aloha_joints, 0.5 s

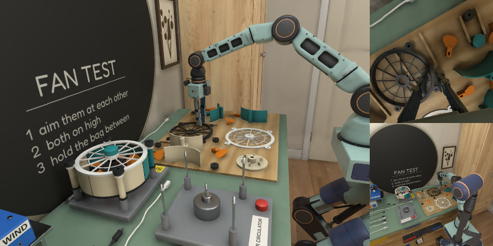R joints 16 47 17 66 -17 69 16, 646 -91 45, 0 -7 -100, -23 -97 6, 25. Torso joints 221. Base. Camera 321 929 442, 35 -87 -36, -94 -35 -6
[0.278, 0.814, 0.296, 1.153, -0.299, 1.204, 0.272, 0.18, 0.221, 0.000, 0.000, 0.000]

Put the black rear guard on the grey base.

[0.279, 0.819, 0.296, 1.160, -0.302, 1.192, 0.266, 0.00, 0.221, 0.000, 0.000, 0.000]
